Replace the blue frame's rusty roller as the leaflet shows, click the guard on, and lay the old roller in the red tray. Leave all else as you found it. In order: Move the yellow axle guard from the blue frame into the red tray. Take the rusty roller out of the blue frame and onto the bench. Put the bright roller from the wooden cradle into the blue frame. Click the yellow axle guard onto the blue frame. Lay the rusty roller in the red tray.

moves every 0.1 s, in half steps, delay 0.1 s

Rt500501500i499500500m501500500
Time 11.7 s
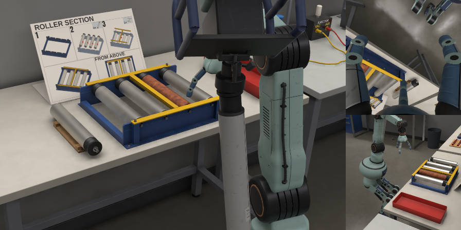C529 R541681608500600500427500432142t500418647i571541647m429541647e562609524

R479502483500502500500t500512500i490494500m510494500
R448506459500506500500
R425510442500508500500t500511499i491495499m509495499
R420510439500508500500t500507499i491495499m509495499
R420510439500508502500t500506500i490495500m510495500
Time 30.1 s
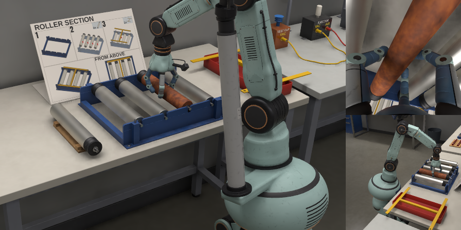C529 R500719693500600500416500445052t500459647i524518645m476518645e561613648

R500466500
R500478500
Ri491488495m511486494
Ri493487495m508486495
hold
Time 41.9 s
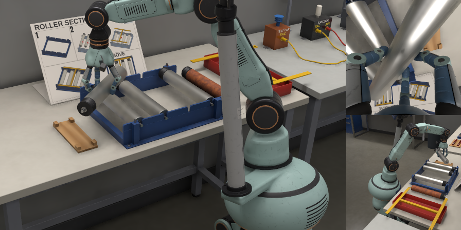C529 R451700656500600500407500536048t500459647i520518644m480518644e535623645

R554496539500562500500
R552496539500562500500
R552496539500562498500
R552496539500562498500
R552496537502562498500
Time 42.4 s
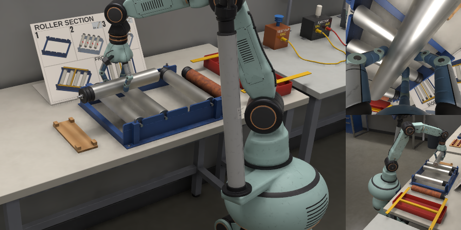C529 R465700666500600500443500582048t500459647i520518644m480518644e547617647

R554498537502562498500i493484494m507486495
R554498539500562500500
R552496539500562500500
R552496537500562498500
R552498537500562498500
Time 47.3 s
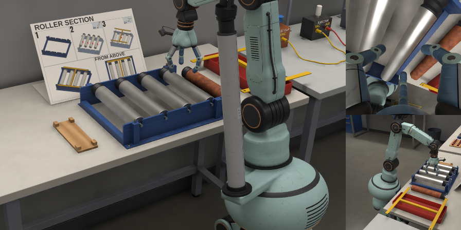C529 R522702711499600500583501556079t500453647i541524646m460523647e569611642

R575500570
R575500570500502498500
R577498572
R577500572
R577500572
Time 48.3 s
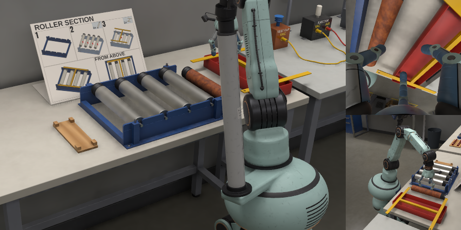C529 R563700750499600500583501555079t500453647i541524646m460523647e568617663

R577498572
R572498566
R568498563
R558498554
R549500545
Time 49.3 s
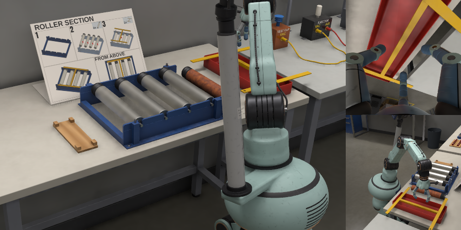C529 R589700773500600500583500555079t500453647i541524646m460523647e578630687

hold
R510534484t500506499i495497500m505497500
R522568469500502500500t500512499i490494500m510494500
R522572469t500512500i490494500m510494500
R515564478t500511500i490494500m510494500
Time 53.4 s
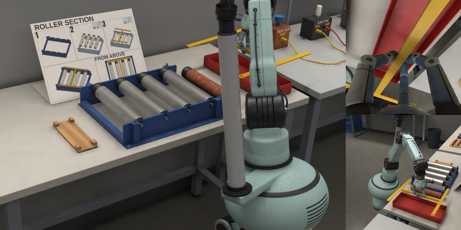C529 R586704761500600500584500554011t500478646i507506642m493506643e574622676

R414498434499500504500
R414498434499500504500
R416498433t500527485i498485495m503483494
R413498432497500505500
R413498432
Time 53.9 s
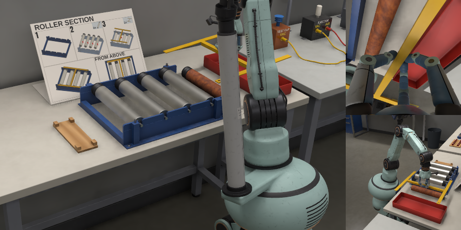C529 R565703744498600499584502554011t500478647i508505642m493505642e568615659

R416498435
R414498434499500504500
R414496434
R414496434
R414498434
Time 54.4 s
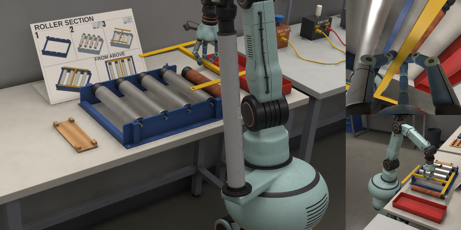C529 R539703724496600498584505554011t500478647i508505643m493505643e568611646

R414498434t500528484
R414498434
R414498434
R414498434
R414498436
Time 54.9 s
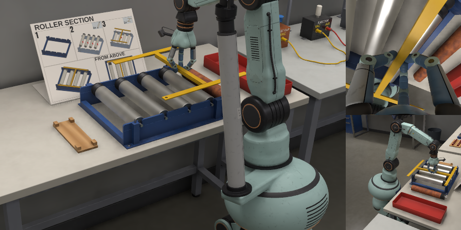C529 R516703706496600499584504554011t500478647i508505643m493506643e569610642

R416500437
R430512448
R446526459
R468536476
R484536490
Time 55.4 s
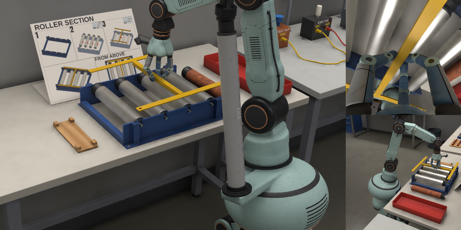C529 R496706690495600499584505554011t500478647i508505643m493506643e565611644

R496522499498502500500
hold
R500500500
hold
hold
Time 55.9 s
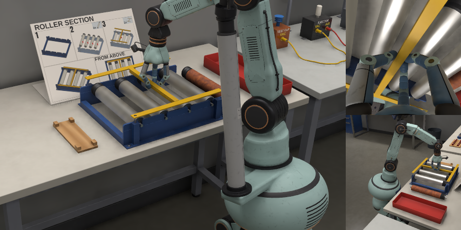C529 R494711689496600498584505554011t500478647i508505643m493506643e563612646

hold
R500508500
R500518500
R498516498
R500508498
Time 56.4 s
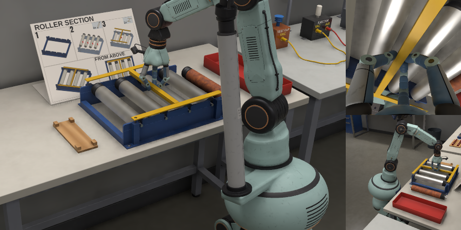C529 R494713689495600497584505554011t500478647i508505643m493506643e562613647

R504504499
R506502501
R503500504
R497500507
R494500503
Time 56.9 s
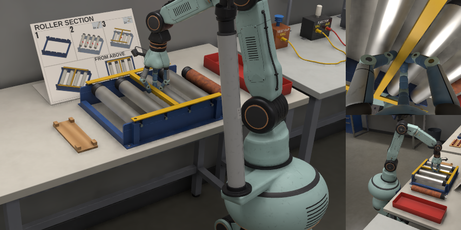C529 R494715689495600497584505554011t500478647i508505643m493505643e562613647

R494500499
R496502499500500502500
R502504498
R506502497500502502500
R508500499
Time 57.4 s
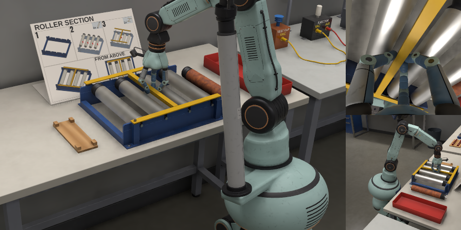C529 R493716689495600498584506554011t500478647i508505643m493506643e561613648

R510502499498500500500
R508502499
R502502500
R498502500
hold
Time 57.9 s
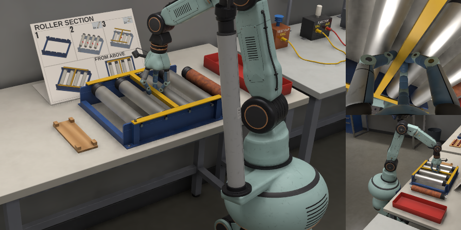C529 R494717689494600497584507553011t500478647i508505643m493505643e561613647

R498498500
hold
hold
R500504500
R500508500
R500510500
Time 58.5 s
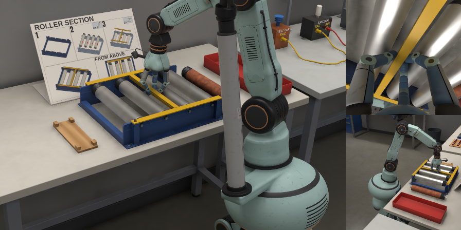C529 R494718689494600497584507553011t500478647i508505643m493505643e561613648

R500512500
hold
R500510498498500500500
hold
hold
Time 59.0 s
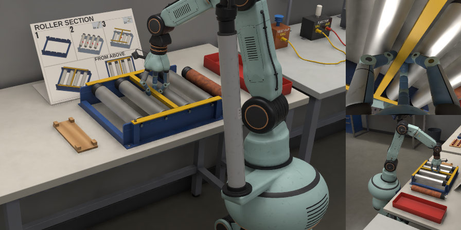C529 R494718689493600497584508553011t500478646i508505642m493505643e561613648

R498502500
R498496500
R500494498
hold
hold
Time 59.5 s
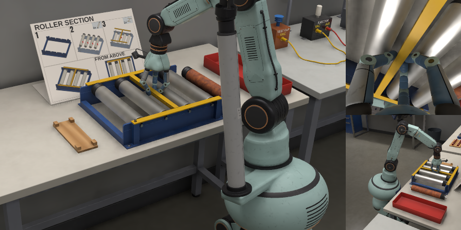C529 R494718689494600496584507553011t500478646i508505643m493506643e561613648

R500498500t500515493i497495498m503494497
Rt500499500i499500500m501500500
Rt500498500i502501500m498501500
Rt500496500i504501500m496501500
Rt500494499i511504501m488505501
Ri514506502m485506502
Rt500499500i512505503m486505503
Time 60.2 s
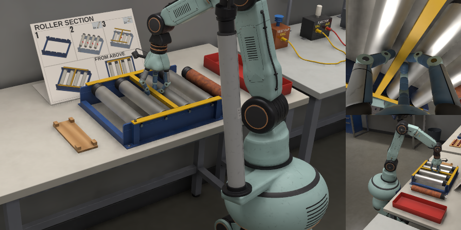C529 R494718689494600496584507553025t500472646i514509644m487509644e561613648

Rt500502500m492503502
R500502500t500503500i505504502m495503502
Rt500502500i504504502m496503502
Ri504504502m497503502
Ri504505502
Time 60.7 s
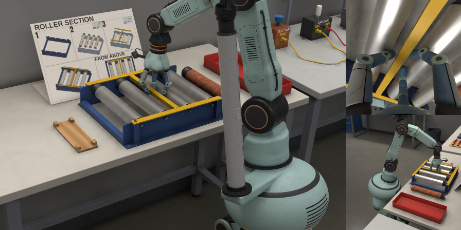C529 R494717689494600496584507553036t500474646i523511646m476512646e561613648

Rm498504501
R505478505t500487500i515512501m486511500
R512436512t500475500i529520499m473518498
R527420532502500500500t500476500i532522497m470520497
R546440556501500496500i516509498m487508499
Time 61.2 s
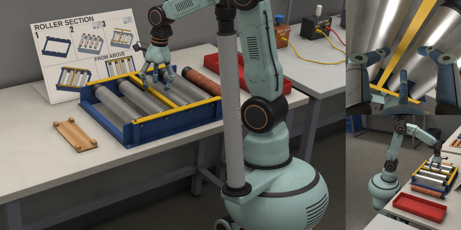C529 R496709691493600496584507553076t500457647i541525647m459524647e563612646

R559468574503500493500i501499500m499500500
R564490582503498493500i494495501m505496501
R569498583503498493500i494496501
R571502585503500493500
R569500585503500493500
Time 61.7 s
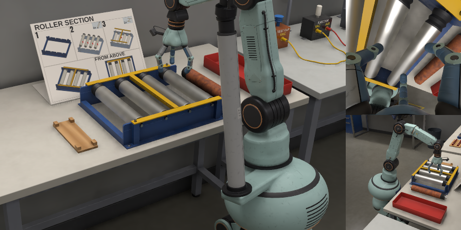C529 R513702712498600498584503554091t500448646i547527646m453527646e565612647

R569502585i499499500m501499500
R569502585
R569502585
R566506581502498500500
R564512578
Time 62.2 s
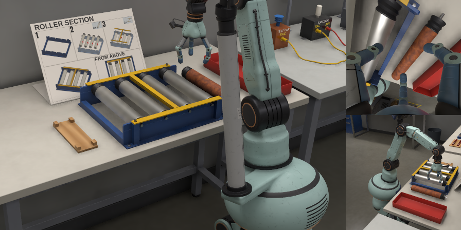C529 R531702735499600499584501554089t500448646i546526646m454526646e563615656

R549524562
R532540540
R515538520
R505520507
hold
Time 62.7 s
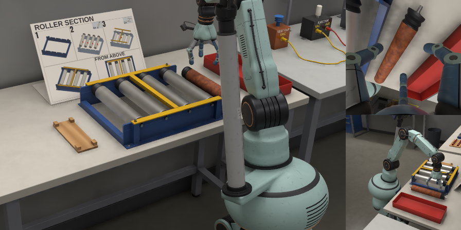C529 R541710747500600499584501555089t500448646i546526646m454526646e562619667

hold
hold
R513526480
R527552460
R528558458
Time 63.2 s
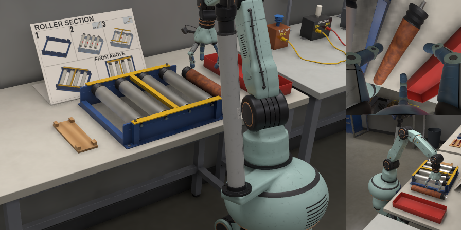C529 R542713745500600499584501555089t500448646i546526646m454526646e563619666

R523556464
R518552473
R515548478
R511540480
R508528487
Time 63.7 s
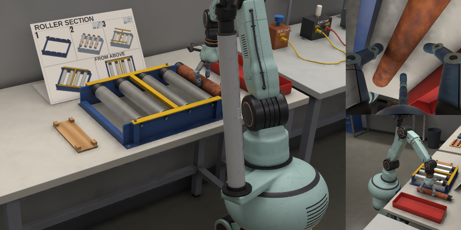C529 R549729735500600499584501555089t500448646i546526646m454526646e564618664

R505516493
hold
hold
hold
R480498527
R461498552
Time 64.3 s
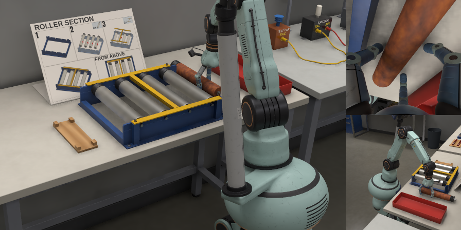C529 R549731734500600500584500555089t500448646i546526646m454526646e564618665

R458502557
R462500548
R471498539502500500500
R478500529
R486500518
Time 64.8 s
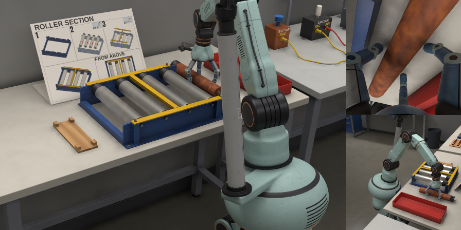C529 R540731747500600499584500555089t500448646i546526646m454526646e559624675

hold
hold
hold
Rt500512500i490494500m511494500
Ri489494500
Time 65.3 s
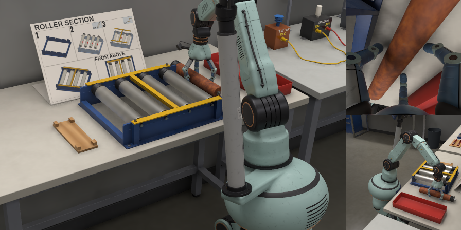C529 R538731749500600500584500555089t500448646i546526646m454526646e559625676

Rt500512500i490494500m510494500
Rt500499500i490494500m510494500
Rt500502499i496498499m504497499
Rt500510498i489493497m511493497
Rt500519496i483490494m517490494
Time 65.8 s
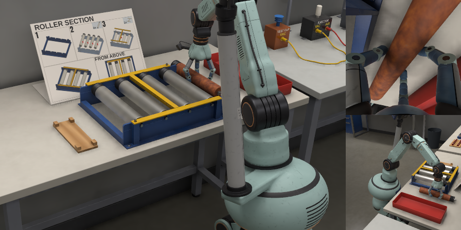C529 R538731749500600500584500555064t500456647i532519647m468519647e559625676

Rt500520495i482488493m519488493
R500496500t500522494i483487493m518487493
R500490500
R500480500
R500472500i490488495m510488495
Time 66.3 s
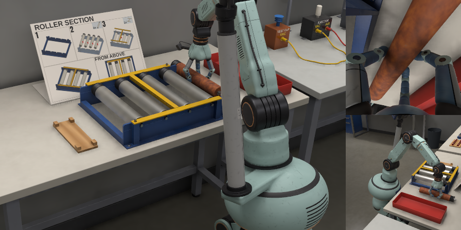C529 R538731749500600500584500555049t500459646i522518644m479518644e559625676

R500468500
R500464500
R500470500
hold
hold
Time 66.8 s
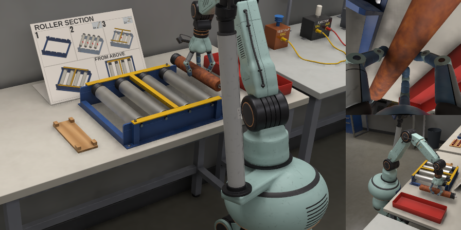C529 R538723749500600500584500555047t500459646i520518644m481518644e560623673

hold
R500456500t500522494m508487495
R502414502
R515398504
R531410508
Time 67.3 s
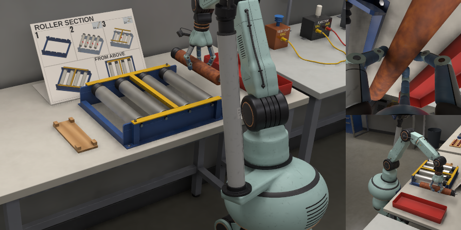C529 R538714749500600500584500555047t500459646i520518644m480518644e561621670

R557436516498500500500
R578464523
R591484527
R595494527498502498500
R595498527
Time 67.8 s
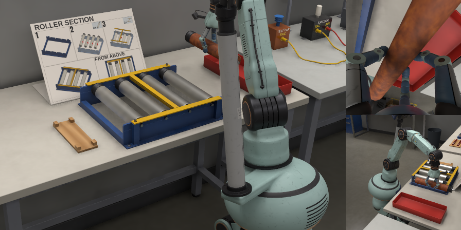C529 R555700754500600499584500555047t500459646i520518644m480518644e566620669

R593498525
R593500525
R591502525
R580518523
R565534519
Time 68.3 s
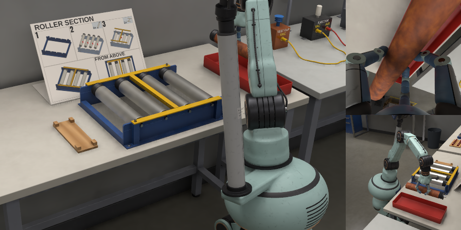C529 R580701761500600498584501554047t500459646i520518644m480518644e573622676

R538544511
R519544503
R506526499
hold
R498498500500502500500
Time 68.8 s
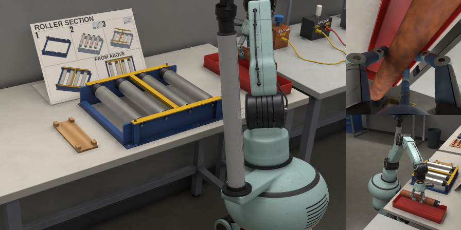C529 R591711764501600499584500554047t500459646i520518644m480518644e576626682

R498496500
R500496500500500500500
R500500498
R500522500
R498546502
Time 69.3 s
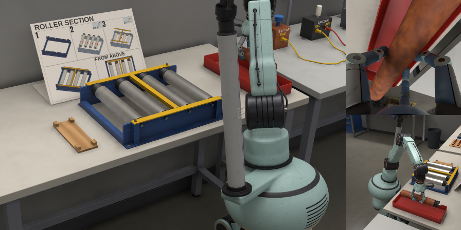C529 R590711764501600499584500554047t500459646i520518644m480518644e576625682

R498558502
R500556500
R502548498
R500540498
R500532500
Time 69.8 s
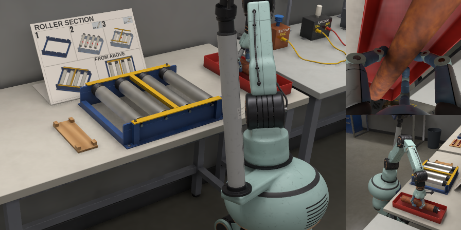C529 R590726764501600499584500554047t500459646i520518644m480518644e576629686

R500522500
R500508498
R500502498
hold
hold
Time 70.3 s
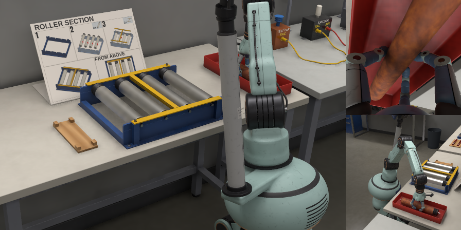C529 R590731764501600499584500554047t500459646i519518643m481518643e576630688

R500504500t500517497i493492497m507492497
R500502500t500506499i498497499m502497499
Rt500499500i501500500m499500500
Rt500497499i504501500m497501500
Rt500495500i505502501m495502501
Rt500484500i525510502m475510502
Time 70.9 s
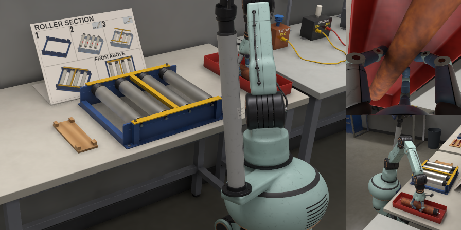C529 R590731764501600499584500554050t500456646i520519643m480519643e577630688

Rt500477500i529511503m470511503
R500492500t500485500
R500454500t500497499i513504500m487504500
R502414498t500504500i505501500
R505400491m498500500
